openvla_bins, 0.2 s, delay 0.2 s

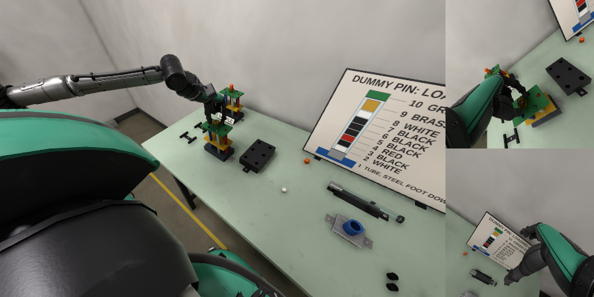R 398 -200 189, 5 68 73, 62 -59 51, 96, tips 15 -12 123, 21 106 124, 4 106 125, -13 107 122, -28 104 102. L -24 -100 535, 6 68 73, -66 58 -48, 6, tips -2 -32 124, 31 -62 125, 7 -45 69, -10 -40 63, -22 -41 56. Base. Head 39 43. Camera 1337, -5 -68 -73

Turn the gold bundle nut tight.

128 128 128 128 128 128 255 128 128 128 128 128 128 128 128 128 128 128 128 128 128 128 128 128 128 128 128 128 39 130 125 128 126 131 127 128 128 128 128 128 128 128 128 128 128 128 128 128 128
